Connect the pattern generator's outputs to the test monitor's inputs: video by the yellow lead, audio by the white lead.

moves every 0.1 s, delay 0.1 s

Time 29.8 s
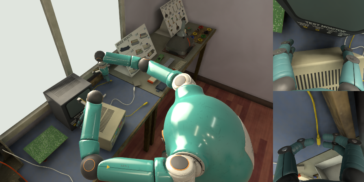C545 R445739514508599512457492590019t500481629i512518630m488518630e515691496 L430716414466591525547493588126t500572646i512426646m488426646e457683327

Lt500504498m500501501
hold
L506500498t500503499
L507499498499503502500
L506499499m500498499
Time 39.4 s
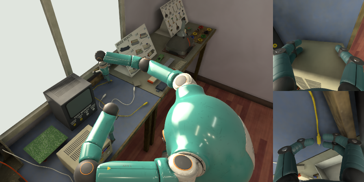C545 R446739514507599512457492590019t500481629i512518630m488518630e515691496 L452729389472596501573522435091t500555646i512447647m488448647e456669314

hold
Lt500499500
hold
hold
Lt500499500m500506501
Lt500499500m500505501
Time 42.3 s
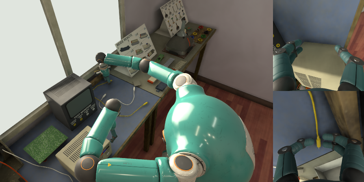C545 R446742514507599513457491590019t500481629i512517630m488518630e515692496 L455725391472596500574522436090t500554645i512447647m488447647e456667318

hold
Ri500501501
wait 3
R500501499499501499500
R501502497
R501503496
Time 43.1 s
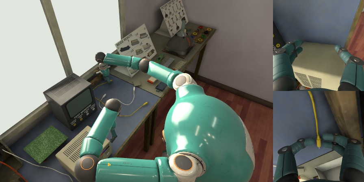C545 R446742514508599512458493590019t500481629i512518631m488518630e515692495 L455725391472596500574522436090t500554645i512447647m488447647e456667318

R501503497
R502504497
R502503496
R502502496
R501502497
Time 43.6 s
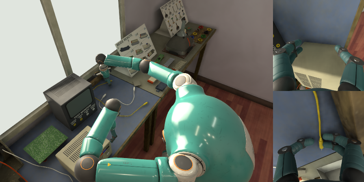C545 R447744512508599512458493590019t500481629i512518631m488518630e516694496 L455725391472596500574522436090t500554645i512447647m488447647e456667318

R501504498
R500505499
R500500500
Ri500499500
hold
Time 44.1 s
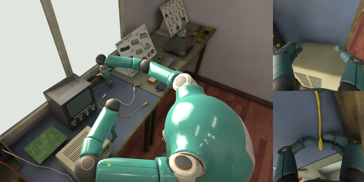C545 R447744511508599511458493590019t500481629i512518631m488518630e516694496 L455725391472596500574522436090t500554645i512447647m488447647e456667318

hold
hold
hold
R500500502
R500500503500501500500t500504500i500496500m500496500
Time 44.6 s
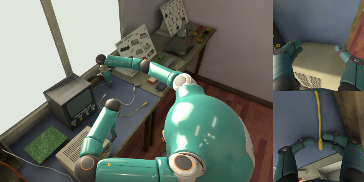C545 R447744512508599511458493590019t500481629i512517631m488518630e516694496 L455725391472596500574522436090t500554645i512447647m488447647e456667318

R499500504t500505500i500495500
R499500503500501500500i500495500m500495500
Rt500504500i500495500m500495500
Rt500503500i500495500m500495500
Rt500503500i500495500m500495500
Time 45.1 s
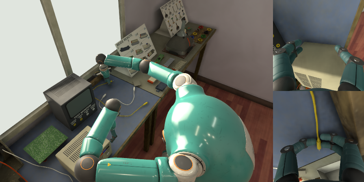C545 R447744513508599511459493591007t500487630i512511630m488512630e515694496 L455725391472596500574522436090t500554645i512447647m488447647e456667318

Rt500499500i500495500m500501500
Ri500495500m500501500
Ri500495500
Rt500503498i500499499m500497499
Rt500508496i500497497m500494497
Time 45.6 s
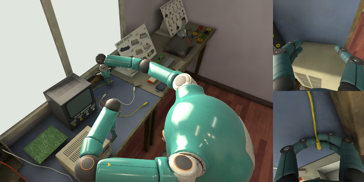C545 R447744513508599511459493591005t500486629i512505631m488511631e515694496 L455725391472596500574522436090t500554645i512447647m488447647e456667318

Ri500497497m500494497
Rt500505498i500497498m500495498
Rt500506497
Ri500496498m500494498
Rt500507496
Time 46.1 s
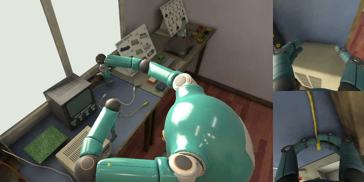C545 R447744513508599511459493591002t500488629i512505630m488511630e515694496 L455725391472596500574522436090t500554645i512447647m488447647e456667318

Ri500495498m500493497
Rt500508495i500495497 L500499500
R501496499m500492496 L501494501
R502492498t500509494i500494496 L501486502
R504485495501497501500t500510494m500491496 L502474504
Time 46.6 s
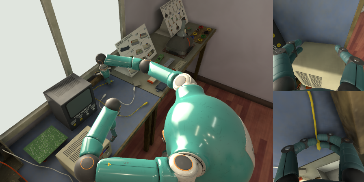C545 R447743512508599511459493591002t500488629i512505630m488510630e516693496 L455722392472596500574522436090t500554645i512447647m488447647e457665319

R506479489501494502500 L502465503
R508472480503489505500i500493496m500490495 L497461496
R509468471505484507500t500511493e523485517 L489461486501499499500
R510468462507480509500t500512493i500492496m500489495e524481517 L480469473502499497500
R511471456509476511500t500512492i500492495m500489494 L472480463504499495500
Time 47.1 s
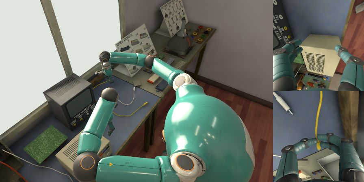C545 R451728500494598520440480577001t500489630i512504630m488510631e526687504 L451703386474597501575521437090t500554645i512447647m488447647e458656312

R509476452510473512500t500513492i500491495m500488494 L468489458505498494500
R506479450511470512500t500513491i500491494 L467493457506498493500
R503484449511469510500t500514491i500490494m500487493 L467496457507498492500
R501487449511469508500 L467499456507497492500
R498491448511468505500 L467503456507497492500e514505465
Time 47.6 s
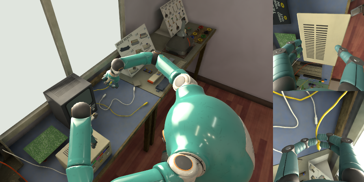C545 R454717473461588527416454529001t500489630i512504630m488510631e530685506 L434699363487598513580518443090t500554645i512447647m488447647e464660287

R495495448510467502500 L467506457507498492500
R491500448508467498500t500515490 L468509458507498493500
R487504448507467495500 L469514459507498494500
R484508449506468491500 L471522462505498495500
R481512451505469488500 L476529468503499497500
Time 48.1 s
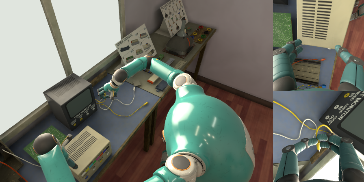C545 R449718444453587513415459467000t500490630i512504630m488510631e515688497 L417706340499597525584514448090t500554645i512447647m488447647e469665274

R478516454504471486500e464501468 L487534482
R475519457503474485500 L498536496500500500500
R473522460503477484500 L504535504
R471525463502481485500 L505533507
R471524469501487489500 L504525506
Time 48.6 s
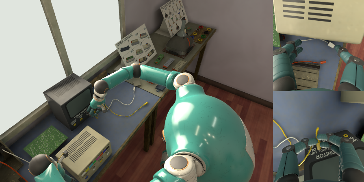C545 R435729421477597501431485429000t500490630i512504630m488510631e496690475 L415725337500597526584514448090t500554645i512447647m488447647e470672272

R473522475500493492500 L503517504
R480516483500497496500 L502508502
R487509491
R493504497 L500499500
hold
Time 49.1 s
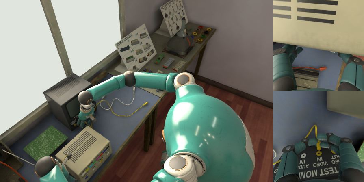C545 R426736412484599501435490424000t500490630i512504630m488510631e489691462 L415729338500597526584514448090t500554645i512447647m488447647e470674272

hold
hold
R500500501
R499500503500500499500
R498500505
R498500505
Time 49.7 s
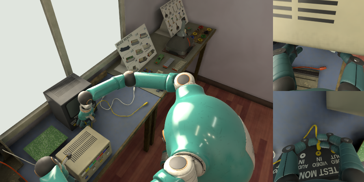C545 R425736413485599501435490424000t500490630i512504630m488510631e489691462 L415729338500597526584514448090t500554645i512447647m488447647e470674272

R497500505499501500500
R496500504
R496500503500500500500
R496500503
R496500504
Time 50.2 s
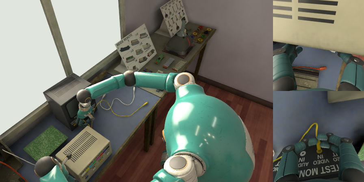C545 R423736415485599500435490425000t500490630i512504630m488510631e489691462 L415729338500597526584514448090t500554645i512447647m488447647e470674272

R495500504
R495500504
R495500505
R494500506
R493500506
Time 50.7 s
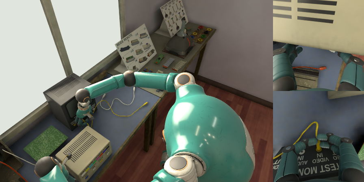C545 R422736417485599500435490425000t500490630i512504630m488510631e489690462 L415729338500597526584514448090t500554645i512447647m488447647e470674272

R495500505
R495500505
hold
hold
R497500503
R498500502
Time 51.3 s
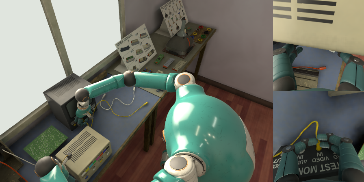C545 R421736417485599500435490425000t500490630i512504630m488510631e489690462 L416729338500597526584514448090t500554645i512447647m488447647e470674272

R500500500
R501500499
R502500499500500499500
hold
hold
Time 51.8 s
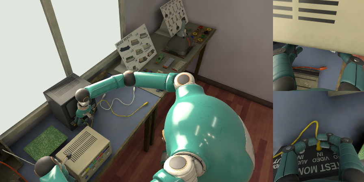C545 R422736417485599500435490425000t500490630i512504630m488510631e489690462 L415729338500597526584514448090t500554645i512447647m488447647e470674272

hold
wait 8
R500500500
hold
hold
R498500502
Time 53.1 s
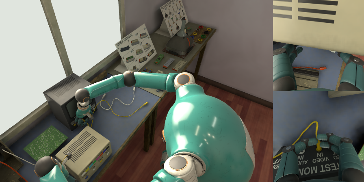C545 R422736417485599500435490425000t500490630i512504630m488510631e489690462 L415729338500597526584514448090t500554645i512447647m488447647e470674272

R496500503
R496500504
Rm500487493
Rt500509493i500495496m500491495
Rt500500497i500505499m500501498
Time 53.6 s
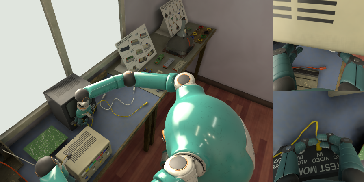C545 R421736417486599500435490425000t500490630i512504630m488510631e489690462 L415729338500597526584514448090t500554645i512447647m488447647e470674272

Rt500492500i500513500m500507499
Rt500491501i500514501m500508500
R498500501t500491502i500511501m500508501
Rt500496500i500505501m500504501
Rt500500499i500501500m500501500
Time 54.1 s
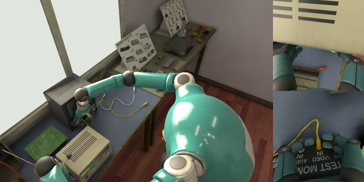C545 R421736418485599500435490425021t500480631i512518631m488518631e488690462 L415729338500597526584514448090t500554645i512447647m488447647e470674272

hold
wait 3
R501499500
R502494499
R505488499500500501500
R513483502499500504500
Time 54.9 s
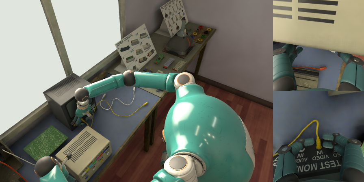C545 R422734417485599500435490425019t500481630i512518631m488518631e489689462 L415729338500597526584514448090t500554645i512447647m488447647e470674272

R522481508499501507500
R529483517499503512500
R533486524499506517500e533502551
R536489531498513521500
R538492536497519522500
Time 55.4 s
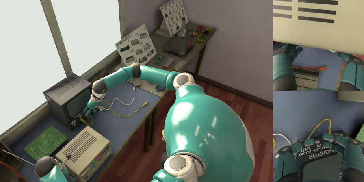C545 R437725427459591501432471433019t500481630i512518631m488518631e503690485 L415729338500597526584514448090t500554645i512447647m488447647e470674272

R535494541495523519500
R529496544494527513500
R521500546492530504500
R514503548491531496500
R506506548490530488500
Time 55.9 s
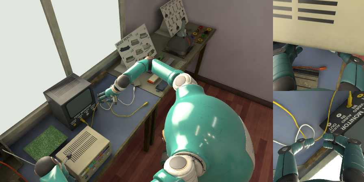C545 R451724452448584516415452477019t500481630i512518631m488518631e524691502 L415729338500597526584514448090t500554645i512447647m488447647e470674272

R499509545490529483500
R491513541490527480500
R485516537490524479500
R481520529492520482500
R480523519495516487500
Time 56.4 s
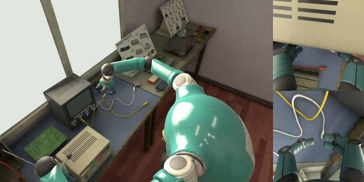C545 R447732473489598515405485528019t500481630i512518631m488518631e518691498 L415729338500597526584514448090t500554645i512447647m488447647e470674272

R484521509498510492500
R489515501500505497500
R494508498
R498503499
hold
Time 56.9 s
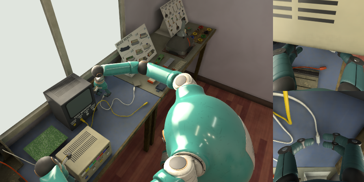C545 R441739475498599514408493538019t500481630i512518631m488518631e512694493 L415729338500597526584514448090t500554645i512447647m488447647e470674272

R500501500
hold
R500502500
R500503500
R500505500e501497502
R500505499500499500500e501499501
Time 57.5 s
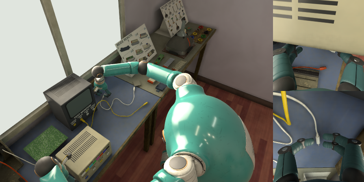C545 R441740475498599514408492537019t500481630i512518631m488518631e512694493 L415729338500597526584514448090t500554645i512447647m488447647e470674272

R500505500 L500500500
R500506500
R500506500
R500505499
R500505500
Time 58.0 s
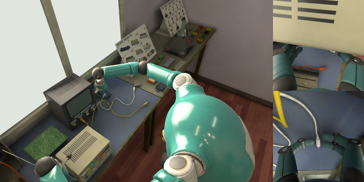C545 R441743475498599514407492537019t500481630i512518631m488518631e512695493 L415729338500597526584514448090t500554645i512447647m488447647e470674272

R500506500
R500506500
R500506500
R500500500
hold
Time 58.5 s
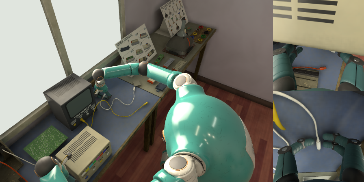C545 R441745475497599514407492537019t500482629i512518630m488518631e512696493 L415729338500597526584514448090t500554645i512447647m488447647e470674272

hold
hold
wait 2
Rt500505500i500495500m500495500
hold
Ri500495500m500495500
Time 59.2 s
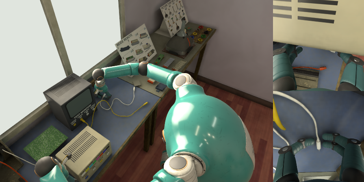C545 R441744475497599514407492537013t500485629i512515631m488515631e512696493 L415729338500597526584514448090t500554645i512447647m488447647e470674272

Rt500503500i500495500m500495500
Rt500503500i500495500m500495500
Rt500503500i500495500m500495500
Rt500498500i500495500m500500499
Ri500495500m500501500
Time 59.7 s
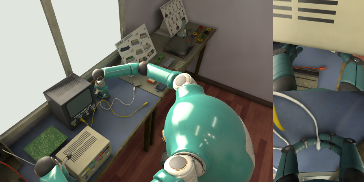C545 R441744475497599514407492537005t500487630i512508631m488510631e512696493 L415729338500597526584514448090t500554645i512447647m488447647e470674272

Rt500503498i500498499m500497498
Rt500509495i500496496m500492496
Rt500514492i500493494m500488494
Rt500512493i500493495
hold
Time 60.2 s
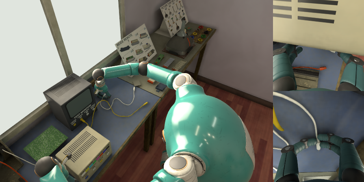C545 R441744475497599514407492537001t500489629i512505629m488510630e512696493 L415729338500597526584514448090t500554645i512447647m488447647e470674272

Rt500512493
R501497500
R503492501499499500500i500493496
R506486501500497501500
R508481499501495503500
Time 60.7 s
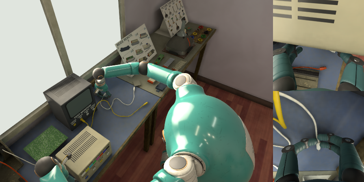C545 R443741475497599514407492535001t500490629i512505629m488510630e514694494 L415729338500597526584514448090t500554645i512447647m488447647e470674272

R511476491503492508500
R514473482505488513500
R514474473508483517500t500512492i500492496m500488494
R513477466509479518500m500487494
R509481460509475517500t500513491i500491495
